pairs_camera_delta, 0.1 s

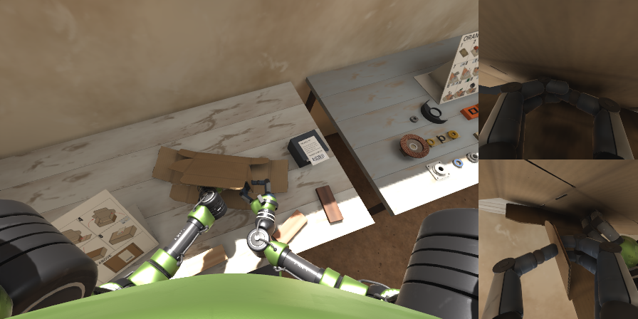R 41 84 875, -38 -61 70, -86 51 -2, 0, tips 0 -8 129, 12 7 131, -12 7 130. L -61 70 965, 39 -25 89, -91 -26 33, 0, tips 0 3 126, 12 4 118, -12 -1 129. Base. Camera 902, 0 -44 -90

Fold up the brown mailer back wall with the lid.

R: position x=+4 y=-39 z=-17 rotation rx=-9.4 ry=-1.1 rz=+1.7 thumb thumb_x=+0 thumb_y=+12 thumb_z=-8 index index_x=+0 index_y=-13 index_z=-12 middle middle_x=+0 middle_y=-9 middle_z=-5 | L: position x=-2 y=+7 z=+10 rotation rx=+0.2 ry=+0.1 rz=-0.1 thumb thumb_x=+0 thumb_y=-10 thumb_z=-6 index index_x=+0 index_y=+2 index_z=+8 middle middle_x=+0 middle_y=+7 middle_z=-5 | base forward=+0 left=+0 turn_left=+0.0
